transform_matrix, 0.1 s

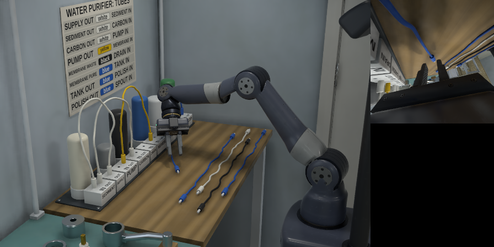R 569 37 850, -35 60 -72, -86 -51 -1, 26. Base. Camera -53 1498 1526, 35 -87 -34, -93 -37 0
matrix: 0.377 -0.859 -0.346 0.569 -0.614 -0.511 0.601 0.037 -0.694 -0.014 -0.720 0.850; gripper: 0.026
base: 0.000 0.000 0.000

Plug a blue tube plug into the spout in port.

matrix: 0.363 -0.861 -0.356 0.568 -0.607 -0.508 0.611 0.039 -0.707 -0.006 -0.707 0.847
